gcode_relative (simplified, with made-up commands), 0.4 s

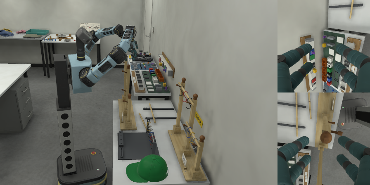R 419 -81 521, 0 0 -100, -99 10 0, 47, tips 19 -32 131, 19 31 131, -19 32 131, -19 -31 131. L 535 149 530, 63 -15 -76, -74 19 -65, 39, tips 19 27 131, 19 -28 131, -19 -28 131, -19 27 131. Base. Camera -141 -1813 1060, 32 85 -42, 94 -33 5

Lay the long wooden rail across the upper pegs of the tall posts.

T1 G91 G1 X0.2 Y-2.4 Z-0.2 A0.0 B0.0 C0.0 S46.9
T2 G91 G1 X0.2 Y-2.4 Z0.2 A0.2 B0.0 C0.0 S38.7
M100 (base) 24.1 -106.5 -0.2
